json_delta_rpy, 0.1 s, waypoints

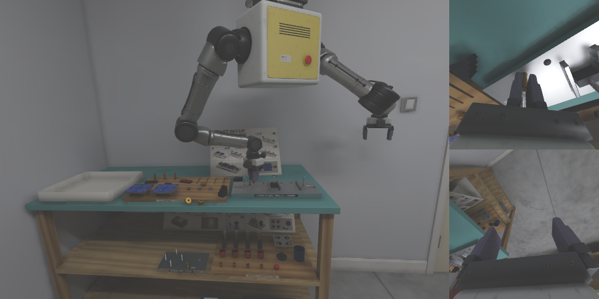R -119 -560 1038, 1 0 -100, -76 -65 -1, 94. L 122 48 872, 0 -1 -100, -98 -20 0, 11. Base. Camera -714 638 1228, 87 -45 -20, -47 -88 -4

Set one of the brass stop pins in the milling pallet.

{"right": {"position": {"x": 0.3, "y": 0.0, "z": 0.1}, "rotation": {"roll": 0.1, "pitch": 0.0, "yaw": -0.1}}, "left": {"position": {"x": 0.1, "y": 0.0, "z": 0.3}, "rotation": {"roll": 0.5, "pitch": -0.1, "yaw": 0.0}, "grip": 0.22}, "base": {"forward": 0.1, "left": 0.1, "turn_left": 0.0}}
